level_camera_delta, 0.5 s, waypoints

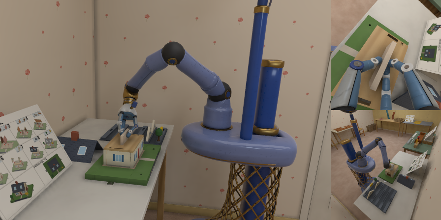R -169 404 1150, -5 74 -67, -100 1 8, 6, tips 0 -18 146, 4 5 146, -7 5 144. Base. Camera 522, 1 24 97, 100 -5 0

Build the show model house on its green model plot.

R500500500500500500528t500490500i519509500m488506502 B500500500
